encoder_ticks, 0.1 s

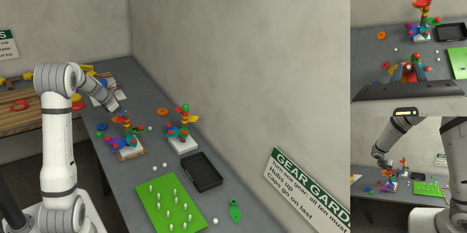R joints -57 24 107 -50 44 -80, 461 409 244, 59 -7 -81, -11 -99 0, 32. Torso joints 516. Base. Camera 65 -543 1037, 46 63 -62, 83 -56 4
1395,2320,3262,1479,2545,1133,32,516,0,0,2048

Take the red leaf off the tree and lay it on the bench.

1395,2320,3262,1479,2546,1135,1,516,0,0,2048
